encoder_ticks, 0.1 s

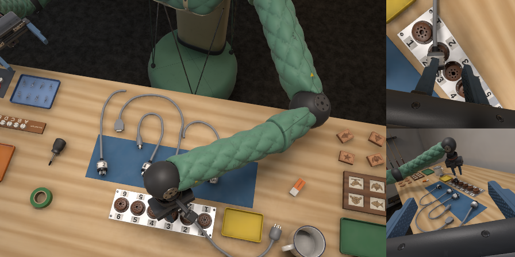R joints 33 43 -8 123 -77 56 -25, 692 -206 1083, 34 94 -7, 94 -34 0, 110. L joints 73 42 -60 89 59 -107 90, 909 336 892, 17 21 -96, 80 -60 1, 36. Torso joints 522. Camera 1019 431 1863, -35 -15 -93, -38 92 0
2420,2534,1960,3445,1172,2690,1766,110,2873,2527,1363,3057,2722,834,3067,36,522

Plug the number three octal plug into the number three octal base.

2421,2534,1960,3445,1172,2690,1766,110,2908,2541,1347,3017,2857,845,3076,50,522
